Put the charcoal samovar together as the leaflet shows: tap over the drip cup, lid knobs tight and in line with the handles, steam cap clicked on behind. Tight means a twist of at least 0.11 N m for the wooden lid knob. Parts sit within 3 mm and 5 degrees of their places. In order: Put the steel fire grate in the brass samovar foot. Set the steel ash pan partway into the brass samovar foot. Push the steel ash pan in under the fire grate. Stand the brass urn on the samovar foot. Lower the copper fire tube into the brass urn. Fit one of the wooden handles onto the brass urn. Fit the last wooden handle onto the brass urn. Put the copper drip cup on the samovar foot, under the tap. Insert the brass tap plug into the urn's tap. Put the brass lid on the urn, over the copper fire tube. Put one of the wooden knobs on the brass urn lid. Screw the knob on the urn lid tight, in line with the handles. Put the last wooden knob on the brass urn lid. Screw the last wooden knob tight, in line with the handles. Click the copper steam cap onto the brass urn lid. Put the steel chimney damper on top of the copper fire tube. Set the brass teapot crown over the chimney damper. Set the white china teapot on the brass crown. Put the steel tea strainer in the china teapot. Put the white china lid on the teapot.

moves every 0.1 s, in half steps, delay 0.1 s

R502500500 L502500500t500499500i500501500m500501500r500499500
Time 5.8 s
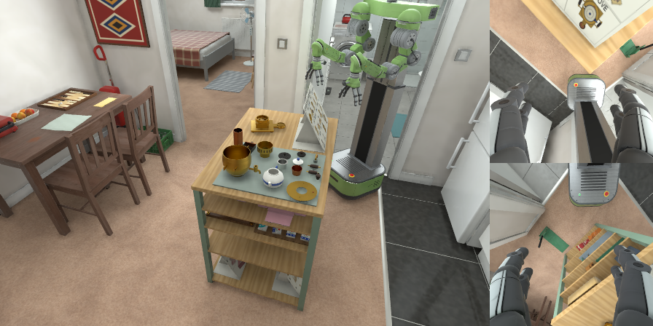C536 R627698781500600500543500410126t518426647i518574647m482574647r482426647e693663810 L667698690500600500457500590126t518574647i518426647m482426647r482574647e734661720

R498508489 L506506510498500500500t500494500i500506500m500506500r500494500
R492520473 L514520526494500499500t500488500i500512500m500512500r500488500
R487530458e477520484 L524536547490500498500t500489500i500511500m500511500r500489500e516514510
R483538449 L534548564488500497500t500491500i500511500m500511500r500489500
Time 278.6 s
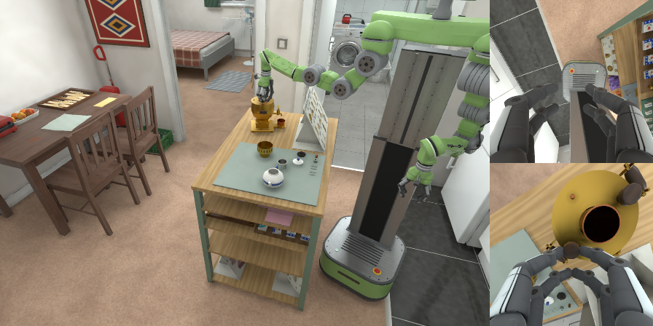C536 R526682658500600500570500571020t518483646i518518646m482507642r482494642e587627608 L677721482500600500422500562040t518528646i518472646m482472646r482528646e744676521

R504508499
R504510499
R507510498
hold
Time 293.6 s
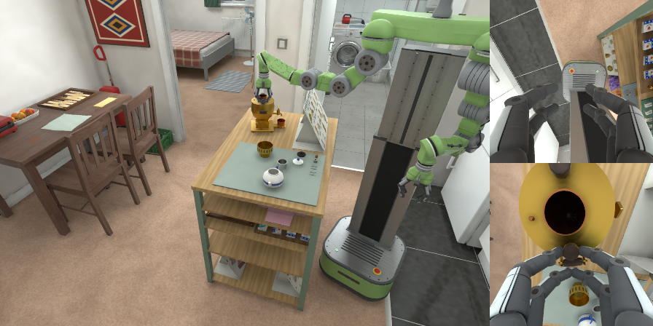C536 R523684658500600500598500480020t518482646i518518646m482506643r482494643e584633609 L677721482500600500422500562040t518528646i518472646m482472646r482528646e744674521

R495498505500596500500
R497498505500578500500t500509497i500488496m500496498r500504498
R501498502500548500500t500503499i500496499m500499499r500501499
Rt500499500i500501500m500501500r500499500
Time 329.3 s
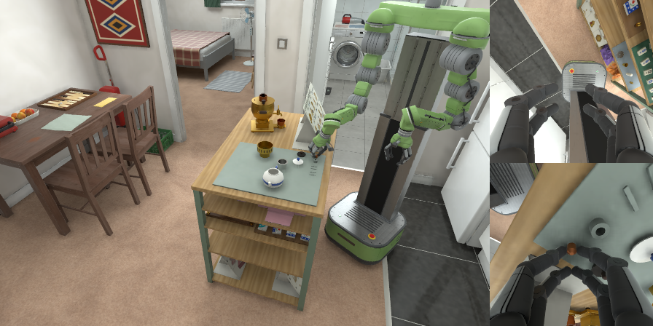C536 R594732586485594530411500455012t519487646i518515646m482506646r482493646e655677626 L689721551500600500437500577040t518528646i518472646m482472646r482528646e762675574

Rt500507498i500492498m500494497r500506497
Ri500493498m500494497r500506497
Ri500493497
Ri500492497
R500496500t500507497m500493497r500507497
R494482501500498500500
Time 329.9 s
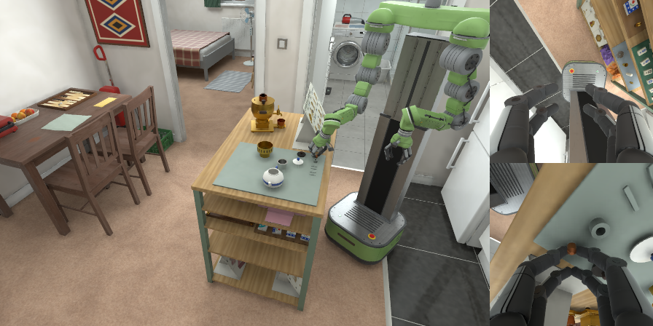C536 R594732586485594530411500455011t519488647i518514646m482506646r482494646e655677626 L689721551500600500437500577040t518528646i518472646m482472646r482528646e762675574

R483466504502496499500i500492497
R454456514502494499500t500509496i500491496m500491496r500509496
R430454526503492497500t500509496i500489496m500490495r500510495
R415452539503488497500t500509496
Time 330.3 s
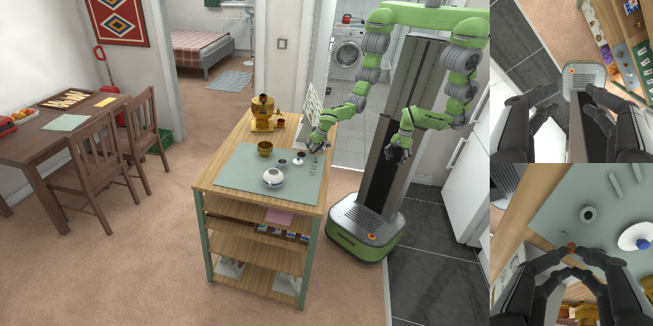C536 R587726588485594531412501452010t519488646i518514646m482506646r482494646e652675624 L689721551500600500437500577040t518528646i518472646m482472646r482528646e762675574

R410450548503486497500t500510496i500487495m500489495r500511495
R411452555505484497500i500486495m500488494r500512494
R412450557504482499500t500511495i500485493m500486493r500514493
R418452560502482499500i500484493e448472502
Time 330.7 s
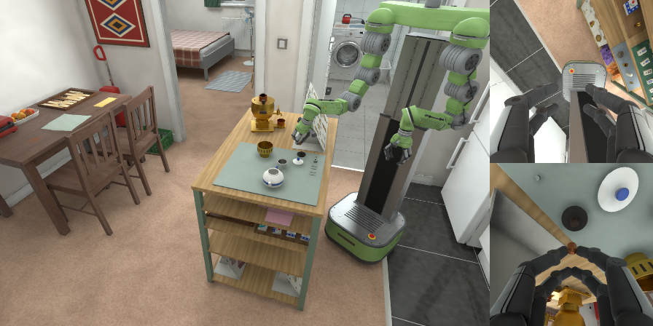C536 R569716598485594531418506443010t519489646i518514646m482505645r482494645e643671622 L689721551500600500437500577040t518528646i518472646m482472646r482528646e762675574

R419450565500482500500e451470509 Le495498497
R422448570500482500500t500512495
R425448573501480502500
R429446572500480502500
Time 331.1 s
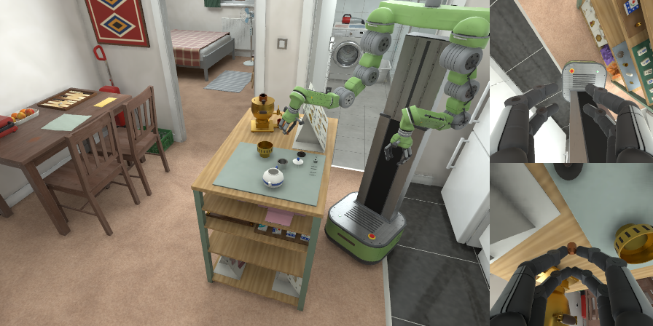C536 R551706612482594529426506433010t519489646i518514646m482505645r482494645e633666624 L689721551500600500437500577040t518528646i518472646m482472646r482528646e762675574

R431448574500480502500
R431446574500480502500
R431446574500480502500
R430446576500480502500
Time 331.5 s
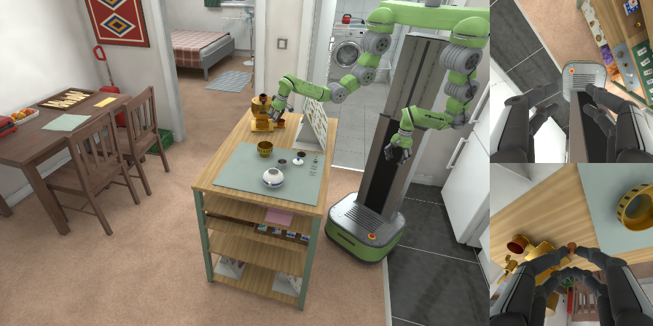C536 R536696627477594525437506423010t519489646i518514646m482505645r482494645e624661628 L689721551500600500437500577040t518528646i518472646m482472646r482528646e762675574

R432448578498478501500
R433450581498478501500
R437450582498478501500
R440454586497478503500
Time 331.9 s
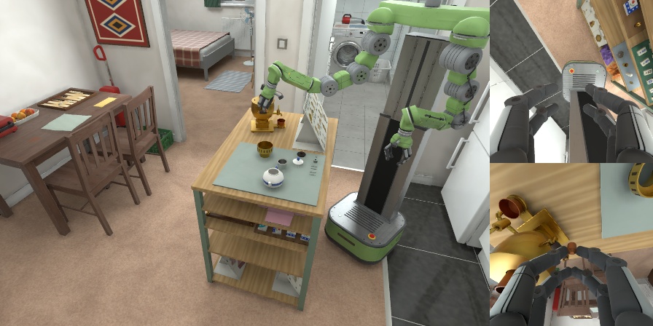C536 R521686644474594520449504414010t519489646i518514646m482505645r482494645e613653635 L689721551500600500437500577040t518528646i518472646m482472646r482528646e762675574

R445460592497478503500
R456470598497478503500
R468478601497480503500
R482492592497482503500
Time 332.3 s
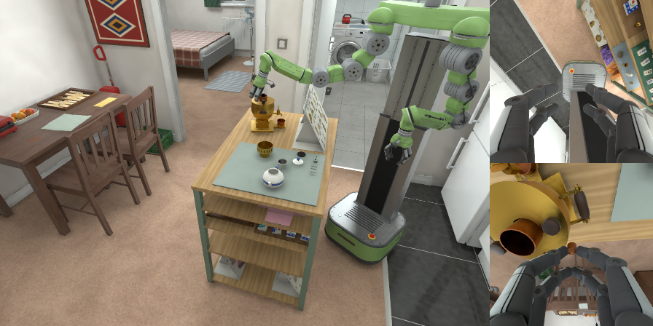C536 R509679663470594514463502407010t519489646i518514646m482505645r482494645e603644645 L689721551500600500437500577040t518528646i518472646m482472646r482528646e762675574

R492502576499486504500
R501514548499490504500
R505520524
R506514508
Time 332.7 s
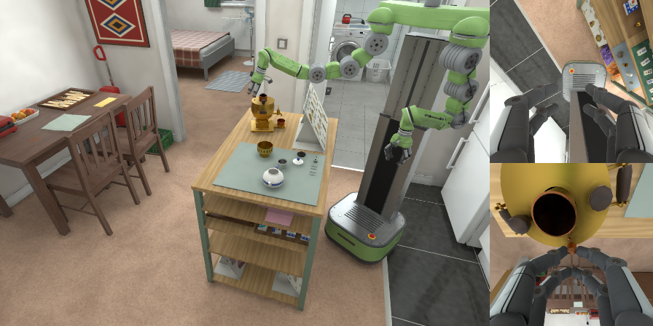C536 R507680677467594509472500404010t519489646i518514646m482505645r482494645e601641654 L689721551500600500437500577040t518528646i518472646m482472646r482528646e762675574

hold
hold
hold
hold
hold
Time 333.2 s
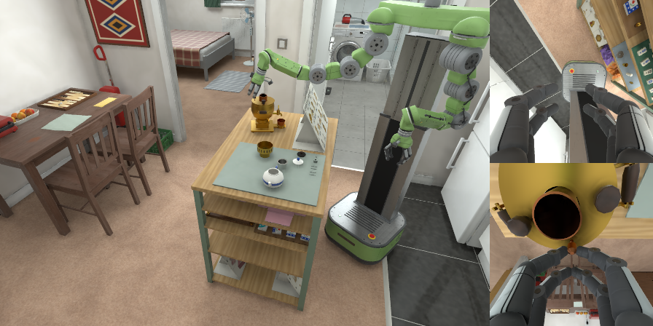C536 R507681677467594510472500404010t519489646i518514646m482505645r482494645e602642655 L689721551500600500437500577040t518528646i518472646m482472646r482528646e762675574

hold
hold
R506498499
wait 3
R504498499
hold
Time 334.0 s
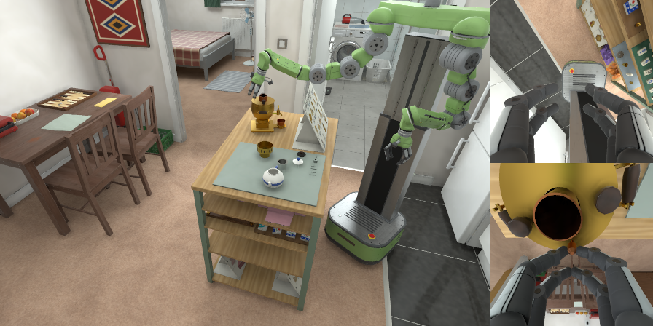C536 R507682677467594510472500404010t519489646i518514646m482505645r482494645e602642655 L689721551500600500437500577040t518528646i518472646m482472646r482528646e762675574

R505504497501498502500
R504510499
R504514499500500500500
R504510501
R506506499
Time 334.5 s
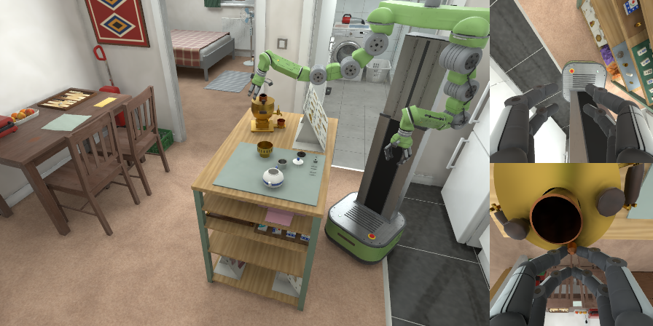C536 R507684677466594510472500404010t519489646i518514646m482505645r482494645e603643655 L689721551500600500437500577040t518528646i518472646m482472646r482528646e762675574

hold
hold
hold
hold
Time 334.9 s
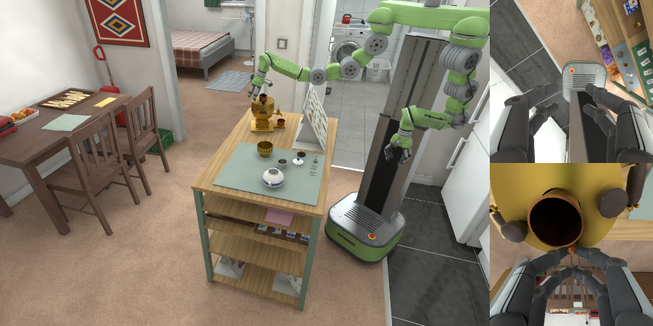C536 R507684677466594510472500404009t519489646i518514646m482505645r482494645e603644655 L689721551500600500437500577040t518528646i518472646m482472646r482528646e762675574

R502498500
R498496501
hold
hold
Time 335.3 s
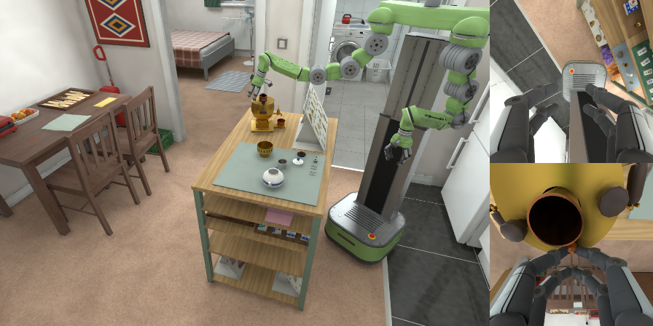C536 R507685677467594510472500404010t519489646i518514646m482505645r482494645e602643655 L689721551500600500437500577040t518528646i518472646m482472646r482528646e762675574

hold
hold
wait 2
R502498500
hold
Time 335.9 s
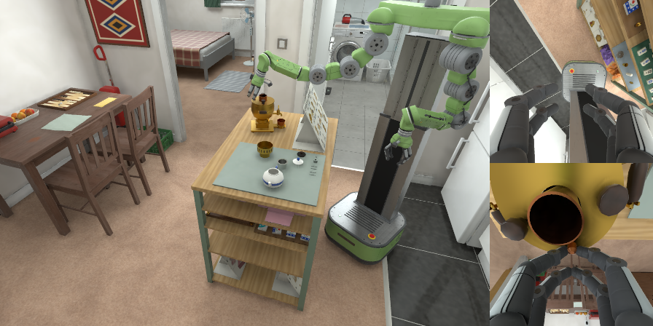C536 R506684677467594510472500404010t519489646i518514646m482505645r482494645e602643655 L689721551500600500437500577040t518528646i518472646m482472646r482528646e762675574

hold
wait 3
Rt500506498i500492498m500493497r500507497
Rt499500500i500499500m500499500r500501500
Rt500499500i500501500m500501500r500499500
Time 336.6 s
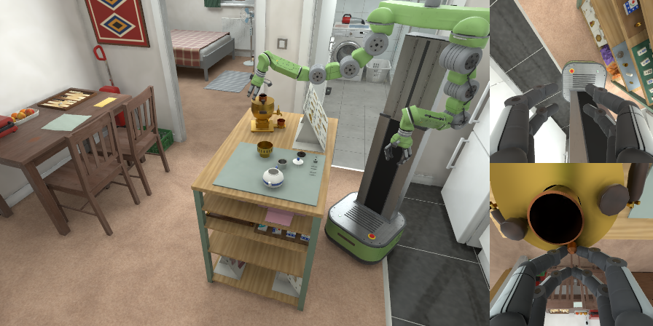C536 R506684678467594510472500404011t519489647i518515646m482506646r482494646e602642655 L689721551500600500437500577040t518528646i518472646m482472646r482528646e762675574

Rt500499500i500501500m500501500r500499500
Rt500498499i500502499m500502499r500498499
Rt500497499i500502499m500503499r500497499
Rt500495500i500506500m500509500r500491500
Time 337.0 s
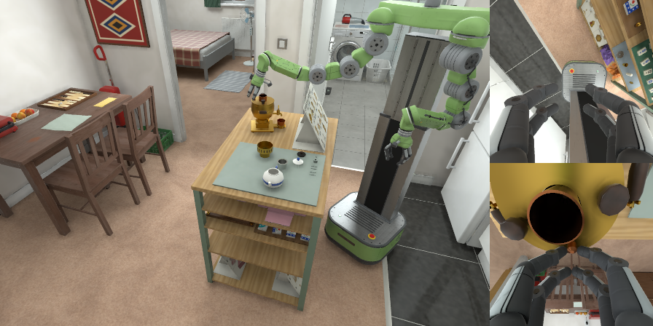C536 R506684678467594510472500404016t519486646i518517646m482508645r482491645e602642655 L689721551500600500437500577040t518528646i518472646m482472646r482528646e762675574

Ri500504500m500509501r500491501
Ri500501500m500508501
Ri500498500m500504501r500496501
R504494499
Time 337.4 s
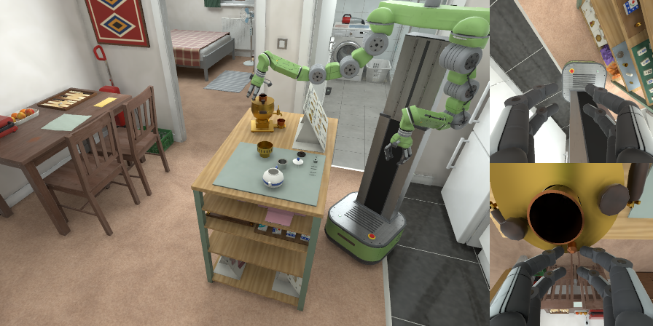C536 R506684678467594510472500404023t519482647i518520646m482517646r482483646e602642655 L689721551500600500437500577040t518528646i518472646m482472646r482528646e762675574

R505486497
R507480496t500505500i500497500m500495500r500505500
R508480494i500496501r500505500
R507486496t500505500m500495500r500505500
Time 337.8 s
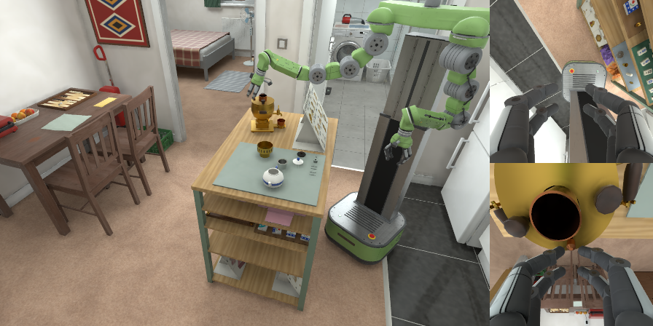C536 R506682677466594510472500404018t519484647i518518646m482516647r482484647e602642655 L689721551500600500437500577040t518528646i518472646m482472646r482528646e762675574

Rt500505500i500496500m500495500r500505500
Rt500505500i500494500m500495500r500505500
R504498501t500505500i500494500m500495500r500505500
Rt500505500i500495500m500495500r500505500
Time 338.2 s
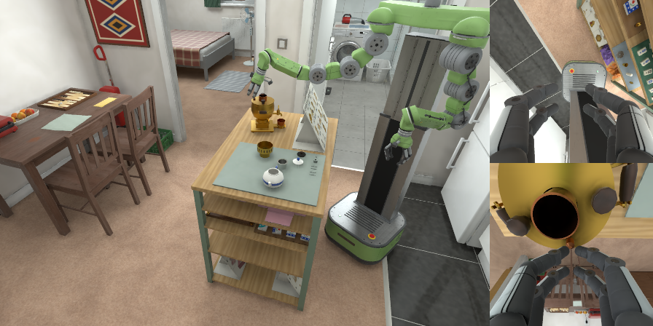C536 R507681677467594510472500404004t519492647i518511647m482509647r482491647e602642655 L689721551500600500437500577040t518528646i518472646m482472646r482528646e762675574

Rt500504500i500494500m500495500r500505500
R504500499t500503500i500494500r500504500
R504508499t500505497i500491496m500491496r500509496
R504514499t500508497i500489495m500488495r500512495
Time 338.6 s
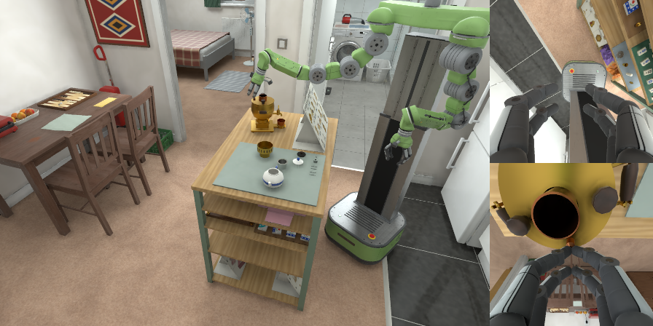C536 R506681677467594510472500404000t519494647i518507648m482507647r482493647e602642655 L689721551500600500437500577040t518528646i518472646m482472646r482528646e762675574

R506518499i500490495m500490495r500510495
R504520499
R504520499
R504514499
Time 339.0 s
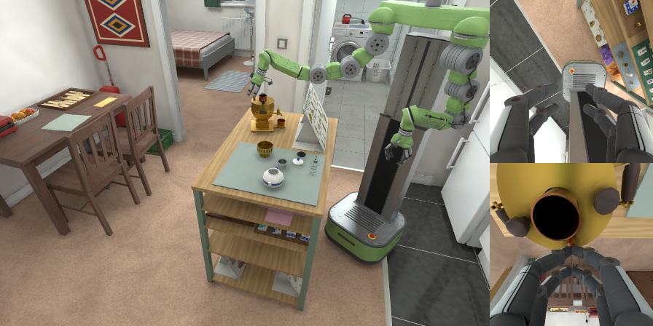C536 R507682677466593510472500404000t518495647i518508647m482506647r482494647e602642655 L690721551500600500437500577040t518528646i518472646m482472646r482528646e762675574

R504506499
R504498499
R504490499
R505488497
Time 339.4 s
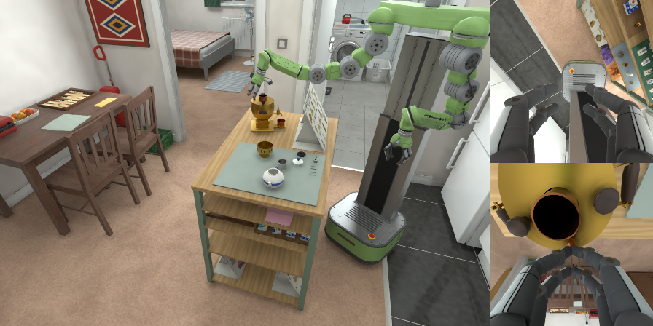C536 R507681677467594510472500404000t519496647i518507647m482506647r482494647e601642655 L689721551500600500437500577040t518528646i518472646m482472646r482528646e762675574

Rm500490496
R504494499t500507496i500489495m500489495r500511495
Rt500508496i500488495m500488495r500512495
Rt500509496i500486494m500486494r500514494
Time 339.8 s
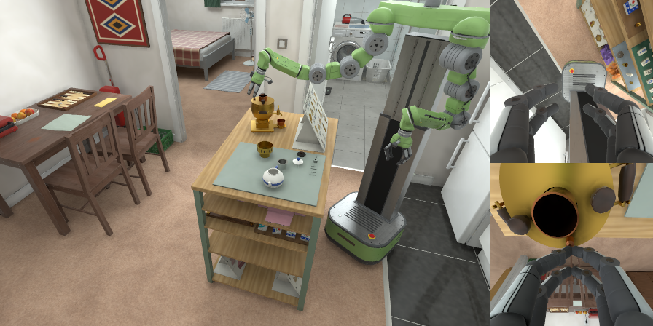C536 R506680677467594510472500404000t519496646i518507647m482506647r482494647e601641655 L689721551500600500437500577040t518528646i518472646m482472646r482528646e762675574

Rt500510495i500484492m500485492r500515492
Rm500484492r500516492
Rt500511495i500483492m500483492
Rt500505497i500492496m500492496r500508496
Rt500502499i500496498m500496498r500504498
hold
Rt500502499
R505486495t500498499i500500499m500500499r500500499
R507476489t500489500i500509500m500510500r500490500
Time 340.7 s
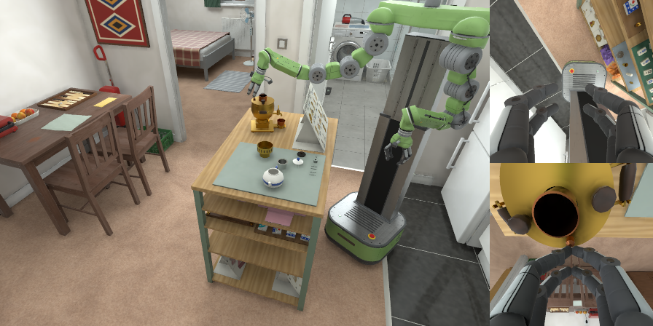C536 R506679676467594510472500404000t519494647i518508647m482506647r482493647e601641655 L689721551500600500437500577040t518528646i518472646m482472646r482528646e762675574

R509478469500500498500t500483500i500515500m500517500r500484500
R515490444501502496500t500485500i500514500r500485500
R524500417501502494500
R532506403501502494500t500498500
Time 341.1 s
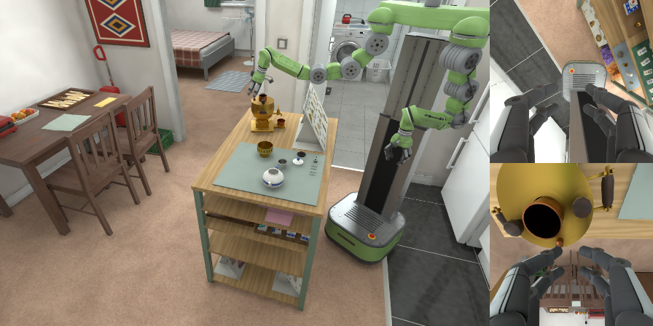C536 R509677666468594511471501404029t519477646i518522646m482522647r482478646e602642649 L689721551500600500437500577040t518528646i518472646m482472646r482528646e762675574

R539518398499502494500i500501500m500501500r500499500
R546526402499502494500
R555534408499502494500
R559538415499502494500t500501500i500499500m500499500r500501500
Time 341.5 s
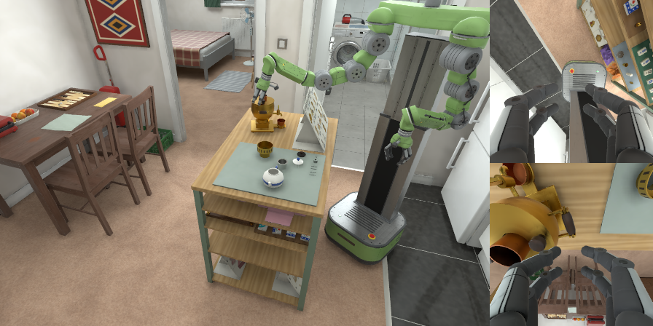C536 R516681648472595511470503405030t519477646i518523646m482523647r482477646e606647642 L689721551500600500437500577040t518528646i518472646m482472646r482528646e762675574

R563544418500502492500
R562548420499502494500
R564550423499502494500
R565550425498502493500
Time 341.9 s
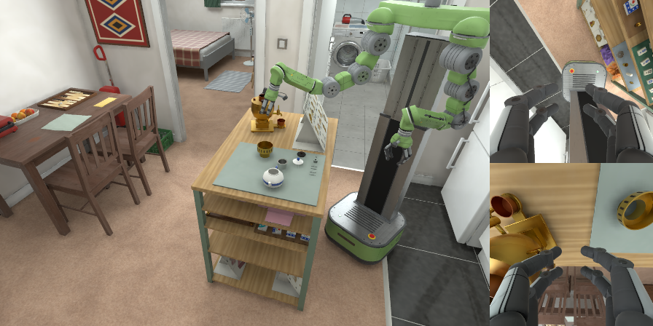C536 R530692630476596512469504405028t519478646i518522646m482522647r482478646e618656633 L689721551500600500437500577040t518528646i518472646m482472646r482528646e762675574

R567550426498500493500
R567552426499500494500
R569552428499502496500
R569552428497502495500
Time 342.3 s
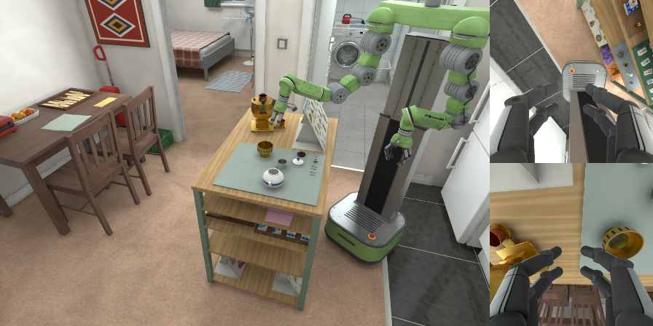C536 R541701616480597512469505405028t519478646i518522646m482522647r482478646e625661629 L689721551500600500437500577040t518528646i518472646m482472646r482528646e762675574

R570550430497500495500
R572550431497500495500
R575550436497500497500
R577550438495498497500
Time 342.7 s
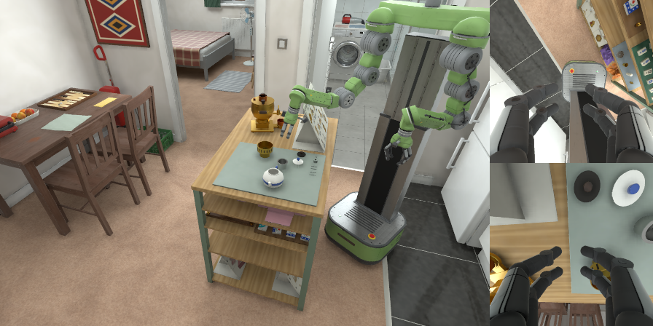C536 R555712602483598510468504405028t519478646i518522646m482522647r482478646e634667626 L689721551500600500437500577040t518528646i518472646m482472646r482528646e762675574

R570542447494498499500
R562536457494498499500
R546526470
R534520479
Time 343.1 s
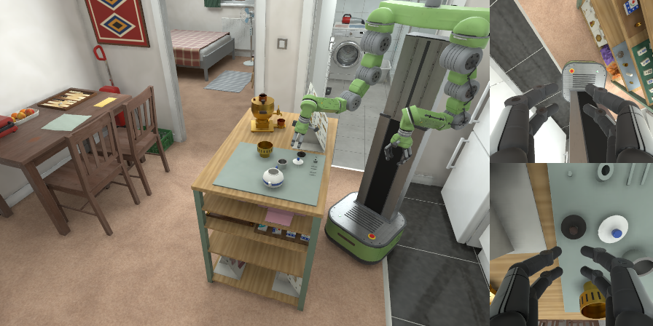C536 R569721591484598507469501405028t519478646i518522646m482522647r482478646e645673627 L689721551500600500437500577040t518528646i518472646m482472646r482528646e762675574

R519510488498500500500
hold
hold
hold
hold
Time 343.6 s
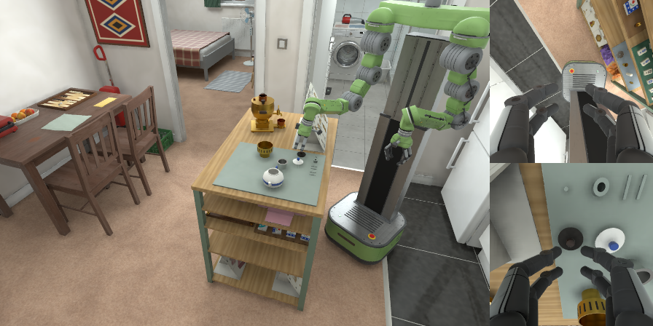C536 R571723589484599506469501405028t519478646i518522646m482522647r482478646e647673627 L689721551500600500437500577040t518528646i518472646m482472646r482528646e762675574

hold
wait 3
R502518500500500502500
R502536500t500502500i500498500m500497500r500502500
R501540502t500505500i500496500m500495500r500504500
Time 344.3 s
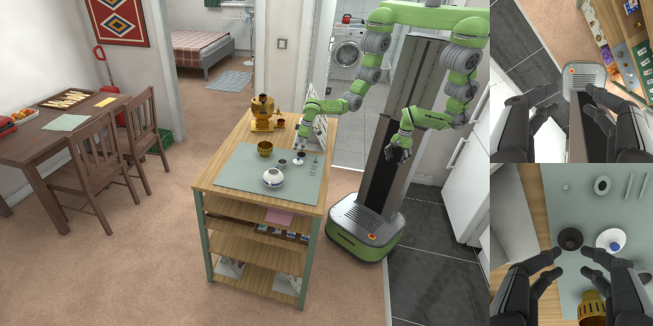C536 R571725589484598506469500405028t519478646i518522646m482522647r482478646e647673627 L689721551500600500437500577040t518528646i518472646m482472646r482528646e762675574

R501530502i500496500m500495500r500504500
R502516500t500505500i500496500m500495500r500504500
Rt500505500i500496500m500495500r500504500
Rt500504500i500496500m500495500r500504500
